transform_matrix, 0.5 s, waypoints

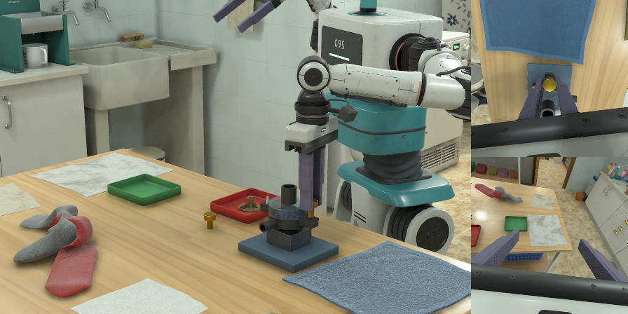R 300 -362 395, 84 7 -54, 14 -98 10, 128. L 437 412 131, -1 0 -100, 84 54 0, 27. Base. Camera 1131 1721 668, -36 -89 -29, -93 38 -1
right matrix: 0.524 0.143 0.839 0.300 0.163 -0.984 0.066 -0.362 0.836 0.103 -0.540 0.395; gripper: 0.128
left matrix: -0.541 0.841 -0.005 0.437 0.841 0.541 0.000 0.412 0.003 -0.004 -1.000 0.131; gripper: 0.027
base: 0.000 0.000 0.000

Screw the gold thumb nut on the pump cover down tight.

right matrix: 0.525 0.143 0.839 0.300 0.164 -0.984 0.066 -0.362 0.836 0.103 -0.540 0.395
left matrix: -0.065 0.998 -0.004 0.438 0.998 0.065 0.003 0.412 0.003 -0.004 -1.000 0.131; gripper: 0.019
